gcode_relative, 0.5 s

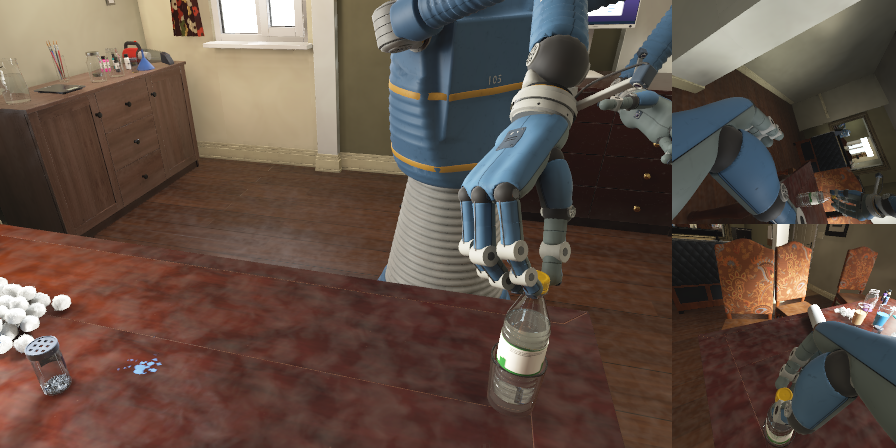R 868 -632 1011, 43 0 -91, 0 -100 0, 20, tips 27 51 198, 37 99 199, 6 96 199, -22 93 194. L 574 54 1042, 22 -97 4, -94 -20 29, 154, tips 26 17 196, 37 -167 199, 7 -168 200, -22 -169 194. Camera 1212 -1118 1381, -78 41 -47, 48 88 -2

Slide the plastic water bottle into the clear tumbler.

T1 G91 G1 X0.1 Y0.4 Z-10.2 A0.0 B0.0 C0.0 S5.9
